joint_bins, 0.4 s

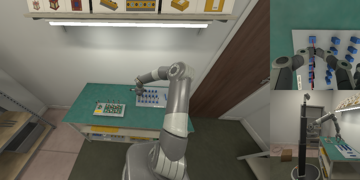R joints 27 51 40 99 -67 46 42, 670 18 108, 17 -3 -98, 96 -20 17, 0, tips 0 -13 175, 30 117 163, 0 10 178, -30 117 163. Torso joints 825. Base. Head -7 46. Camera 21 147 895, 69 -9 -72, -12 -99 0

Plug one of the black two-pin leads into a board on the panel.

132 119 134 128 136 137 117 0 128 129 127 128 120 133 128 127 128 128 124 130 128 128 128 128 128 128
